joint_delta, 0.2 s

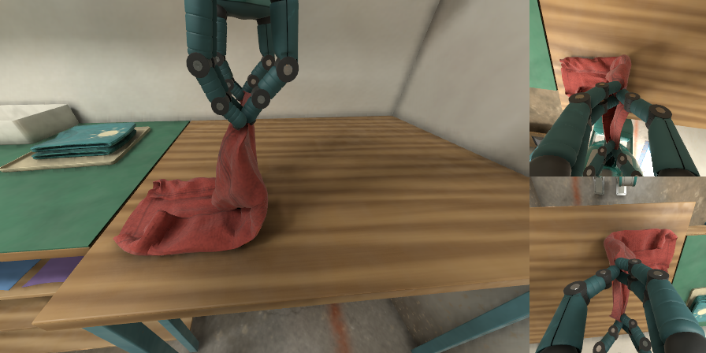R joints 98 36 -70 105 94 -88 -6, 385 22 205, 3 7 -100, -9 99 7, 0, tips 0 -6 145, 12 5 147, -12 4 148. L joints 98 31 -70 73 -89 98 -20, 512 37 204, -1 8 -100, 13 -99 -8, 0, tips 0 6 145, 12 -4 148, -12 -5 147. Torso joints 482. Base. Head 0 36. Camera 196 0 254, 81 0 -58, 0 -100 0

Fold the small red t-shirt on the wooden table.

R498508501506501499498500t500511495i500490495m500487494 L502493500492499499498500t500474484i500524487m500523488 B500503501 E500500
